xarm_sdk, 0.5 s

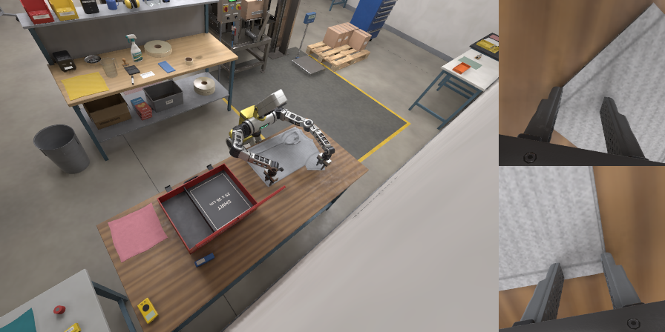R 482 -249 25, 0 0 -100, 100 -3 0, 42. L 620 227 24, 0 0 -100, -100 3 0, 42. Base. Camera 995 -1129 1512, -39 46 -80, 63 76 13
right.set_servo_cartesian([481.6, -248.5, 24.8, -180.0, 0.2, 88.4])
right.set_gripper_position(323)
left.set_servo_cartesian([620.4, 226.8, 24.5, -179.9, -0.1, -91.7])
left.set_gripper_position(327)
base.move(0.0, 0.0, 0.0)

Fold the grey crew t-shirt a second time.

right.set_servo_cartesian([480.4, -248.0, 19.5, -180.1, 0.2, 88.4])
left.set_servo_cartesian([618.3, 227.6, 19.6, -179.8, -0.1, -91.7])
base.move(-0.2, 0.0, 0.0)
